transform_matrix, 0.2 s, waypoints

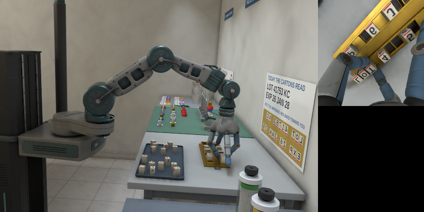R 683 40 37, 0 0 -100, 100 9 0, 18, tips 0 -18 158, 120 0 142, 0 18 158, -117 0 144. Base. Camera 570 -1082 437, -13 97 -19, 99 14 5
matrix: -0.094 0.996 -0.002 0.683 0.996 0.094 -0.003 0.040 -0.003 -0.002 -1.000 0.037; gripper: 0.018; thumb: 0.000 -0.018 0.158; index: 0.120 0.000 0.142; middle: 0.000 0.018 0.158; ring: -0.117 0.000 0.144
base: 0.000 0.000 0.000

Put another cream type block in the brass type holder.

matrix: -0.094 0.996 -0.001 0.683 0.996 0.094 -0.003 0.040 -0.003 -0.002 -1.000 0.039; gripper: 0.022; thumb: 0.000 -0.022 0.158; middle: 0.000 0.021 0.158
